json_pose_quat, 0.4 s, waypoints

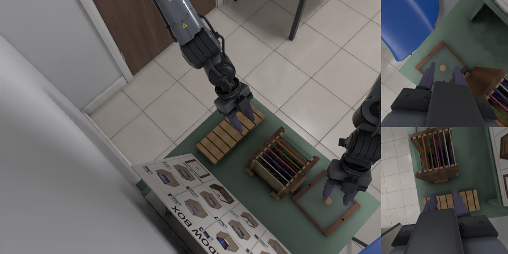R 377 61 167, 0 48 -88, 100 0 0, 40. L 340 386 102, 39 24 -89, 52 -86 0, 45. Base. Camera 668 272 1039, -18 -33 -93, -73 68 -10
{"right": {"position": [0.377, 0.061, 0.167], "rotation": [0.175, -0.685, -0.685, -0.176], "gripper": 0.040}, "left": {"position": [0.340, 0.386, 0.102], "rotation": [0.066, -0.936, -0.261, -0.228], "gripper": 0.045}, "base": [0.000, 0.000, 0.000]}

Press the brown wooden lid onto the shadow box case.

{"left": {"position": [0.340, 0.385, 0.065], "rotation": [0.065, -0.935, -0.262, -0.229]}}
